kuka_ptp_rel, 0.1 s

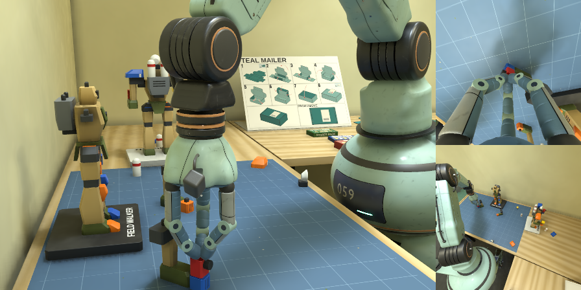R joints -19 37 89 -5 44 82, 503 182 840, 1 0 -100, 51 -86 0, 0, tips 0 -7 148, 6 3 147, -7 3 147. Torso joints 236. Base. Camera 719 646 1099, -45 -86 -23, -89 46 0

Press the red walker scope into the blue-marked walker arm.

PTP_REL {A1 0.01, A2 0.20, A3 0.08, A4 -0.02, A5 -0.28, A6 0.02}
SET_thumb({thumb_x 0.0, thumb_y -1.1, thumb_z -0.6})
